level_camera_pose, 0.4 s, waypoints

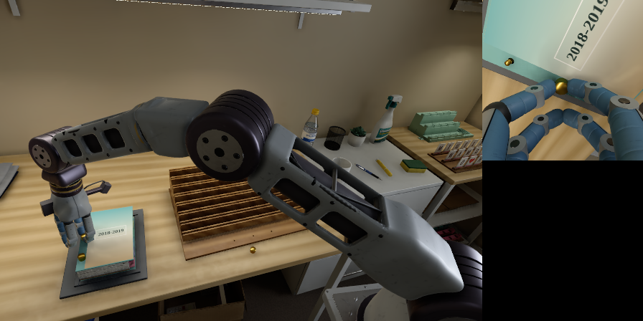R -348 584 432, -7 99 -9, 73 -1 -68, 10, tips 18 -14 146, 18 12 146, -18 5 145, -18 -5 145. Base. Camera 1458, 6 58 81, 100 -10 0
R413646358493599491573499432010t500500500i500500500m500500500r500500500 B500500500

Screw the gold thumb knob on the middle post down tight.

R412646362489599501490500401000t500513494i500479490m500483491r500517491
